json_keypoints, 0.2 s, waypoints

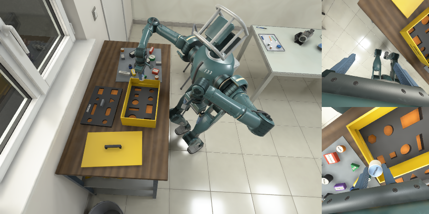R 397 -283 152, 0 0 -100, 73 68 0, 37. L 348 231 322, 0 0 -100, 0 -100 0, 110. Base. Camera 772 586 1107, -31 -48 -82, -87 49 4
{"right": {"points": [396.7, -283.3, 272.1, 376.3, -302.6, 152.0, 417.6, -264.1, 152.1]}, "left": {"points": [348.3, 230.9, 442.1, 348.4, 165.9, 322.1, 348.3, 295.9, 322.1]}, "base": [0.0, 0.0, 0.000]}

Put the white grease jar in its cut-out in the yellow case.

{"right": {"points": [393.6, -232.0, 266.1, 374.9, -249.1, 145.9, 412.8, -213.7, 146.2]}, "left": {"points": [348.3, 230.8, 442.2, 348.4, 165.8, 322.2, 348.3, 295.8, 322.2]}, "base": [-0.2, -0.1, 0.000]}
